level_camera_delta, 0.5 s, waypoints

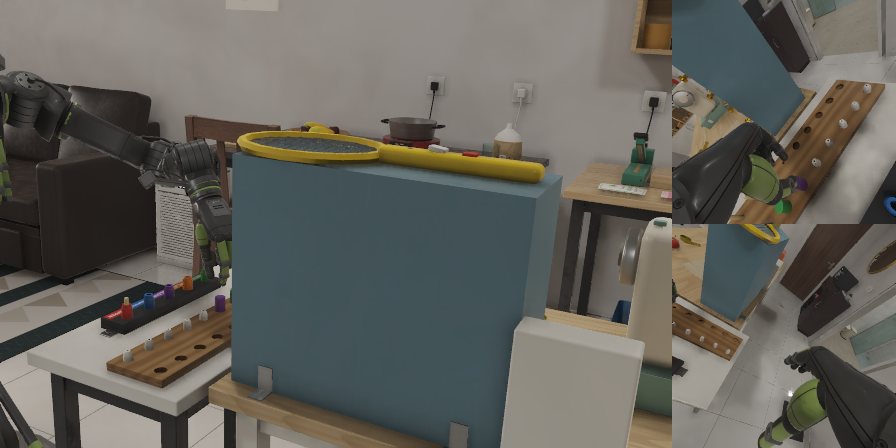R -496 250 1003, 0 100 0, 81 0 -59, 96, tips 15 -12 123, 21 106 124, 4 106 125, -13 107 122, -28 104 102. L -196 450 1227, 1 100 -3, -65 3 76, 13, tips 15 -27 124, 15 -67 126, 7 -44 74, -9 -40 66, -22 -39 59. Base. Camera 538, 1 27 96, 100 -4 0

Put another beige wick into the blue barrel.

R500500500500500500500 L584512526500500500499t500500500i500500500m500501500l500500500 B500500500
